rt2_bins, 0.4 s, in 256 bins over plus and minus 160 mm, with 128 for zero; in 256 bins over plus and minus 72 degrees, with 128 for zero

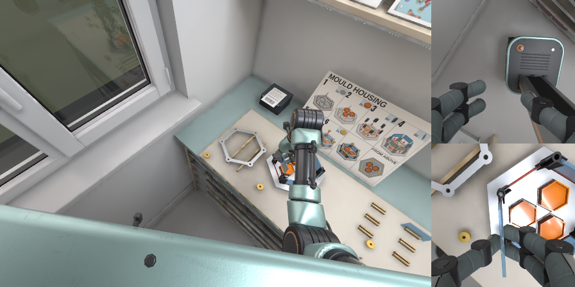R 496 -189 144, 2 -4 -100, 34 -94 4, 0, tips 0 -9 145, 12 7 146, -12 7 146. L 131 241 106, 0 0 -100, 0 -100 0, 38, tips 0 28 146, 12 -27 147, -12 -27 147. Base. Camera 119 12 826, 51 8 -86, 15 -99 0

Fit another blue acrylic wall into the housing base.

0 128 128 118 128 128 128 254 128 128 128 128 128 128 128 128 128 128 128 128 128 128 128 177 128 128 128 128 128 128 128 128 128 128 128 128
